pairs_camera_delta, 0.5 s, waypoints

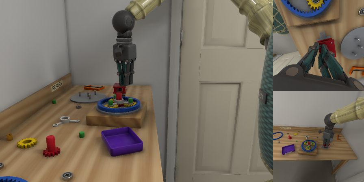R -43 -43 960, 3 96 29, -83 -14 53, 11. Camera 295, 0 -97 -25

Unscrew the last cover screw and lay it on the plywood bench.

position x=+6 y=+4 z=-14 rotation rx=+0.1 ry=+59.1 rz=+15.5 grip=+3
